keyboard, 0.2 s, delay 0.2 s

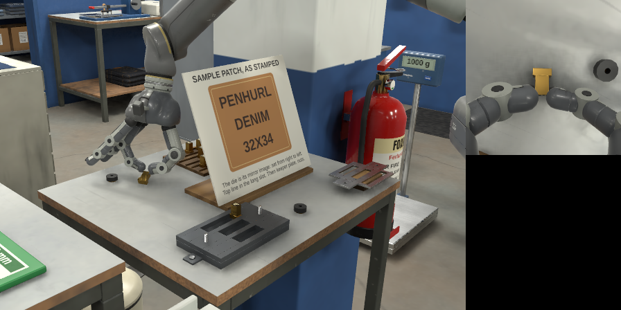R -183 424 1016, -15 96 -24, -95 -8 30, 7, tips 0 -17 158, 30 116 164, 0 13 160, -30 119 162. Base. Camera 446, 0 35 94, 100 -1 0

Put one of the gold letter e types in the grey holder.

> x3
